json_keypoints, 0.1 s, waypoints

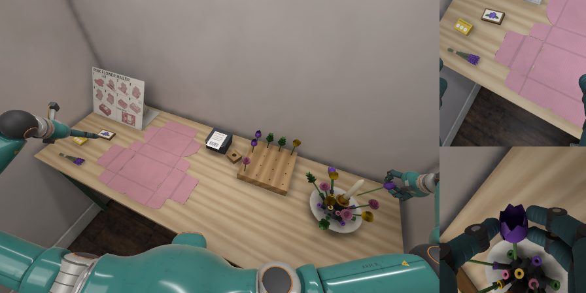R 457 -743 183, 47 -4 -88, -79 -46 -40, 24, tips 0 -20 145, 12 20 146, -12 21 146. L 457 465 386, 60 23 -77, 8 -97 -23, 126, tips 0 75 145, 12 -74 147, -12 -74 147. Base. Camera 6 -117 898, 64 7 -76, 9 -100 -2
{"right": {"points": [400.9, -738.4, 288.9, 474.3, -732.6, 191.6, 439.6, -752.9, 174.2], "thumb": [0.0, -20.5, 145.3], "index": [11.5, 20.3, 146.3], "middle": [-11.5, 20.6, 146.2]}, "left": {"points": [384.7, 437.7, 477.7, 462.3, 394.5, 368.9, 451.1, 536.2, 402.7], "thumb": [0.0, 75.1, 145.5], "index": [11.5, -74.1, 146.5], "middle": [-11.5, -74.1, 146.5]}, "base": [0.0, 0.0, 0.000]}

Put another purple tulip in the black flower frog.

{"right": {"points": [368.0, -761.0, 265.9, 432.3, -765.3, 163.6, 407.5, -775.5, 152.5], "thumb": [0.0, -17.0, 144.1], "index": [11.5, 18.4, 145.9], "middle": [-11.5, 18.1, 145.5]}, "left": {"points": [383.1, 438.1, 477.5, 462.0, 394.7, 369.7, 450.5, 536.4, 403.0]}, "base": [0.3, 0.1, -0.001]}
